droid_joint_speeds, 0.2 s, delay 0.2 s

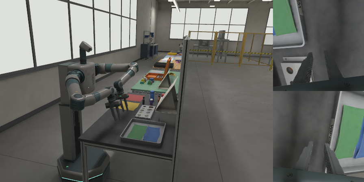R joints 72 59 -82 135 -118 88 -12, 503 -273 109, 29 0 -96, 96 -3 29, 32. L joints 98 7 -109 116 -108 75 22, 509 -57 109, 29 -1 -96, -96 2 -29, 32. Torso joints 733. Base. Camera 990 -1729 832, -21 93 -29, 97 23 3

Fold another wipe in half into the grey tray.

[0.03, -0.60, -0.05, -0.05, 0.18, 0.24, 0.51, 0.75, 0.02, 0.51, -0.10, 0.39, 0.00, -0.07, -0.15, 0.75, -0.002, 0.000, 0.000, 0.00]
